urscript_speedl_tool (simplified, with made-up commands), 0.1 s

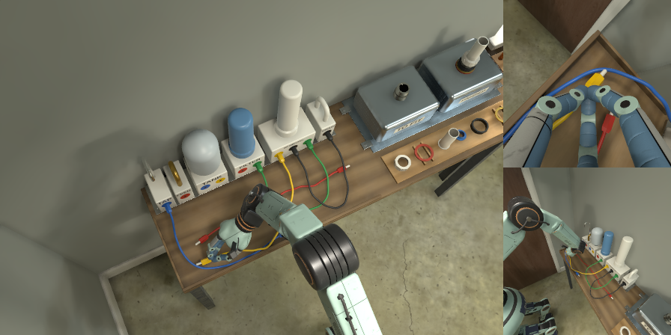R -113 1360 262, -57 71 -43, -66 -8 75, 0, tips 0 -6 149, 5 4 149, -6 6 149. Base. Camera 1414, 0 93 36, 100 1 0

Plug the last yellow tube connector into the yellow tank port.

speedl(in_tool([-0.046, 0.034, 0.014, -0.43, -0.18, -0.37]), a=5)
rq_move(255)
set_thumb([0.000, 0.000, 0.000])
set_index([0.000, 0.000, 0.000])
set_middle([0.000, 0.000, 0.000])
set_base([0.000, 0.000, 0.00])
